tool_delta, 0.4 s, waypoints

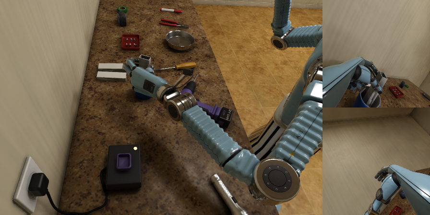R 273 281 910, -71 17 -68, -70 -30 65, 108, tips 16 23 126, 25 155 127, 7 155 127, -11 156 122, -28 156 103. L -20 505 633, 19 35 92, 96 11 -24, 34, tips 16 -65 127, 25 -116 128, 6 -115 128, -10 -64 57, -22 -63 51. Camera 655, 6 75 66, 100 -8 0

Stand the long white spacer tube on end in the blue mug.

R501500500 L493501502500500500485t501486498i499512498m500512497r500500500l501501500
